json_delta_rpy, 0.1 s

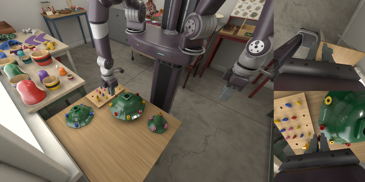R 385 -105 878, 1 0 -100, -1 100 0, 12. L 172 417 1050, 0 -1 -100, 99 11 -1, 22. Base. Camera 695 363 1429, -55 -46 -70, -65 76 1

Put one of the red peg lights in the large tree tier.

{"right": {"position": {"x": 8.7, "y": 12.8, "z": 3.0}, "grip": 0.10}}
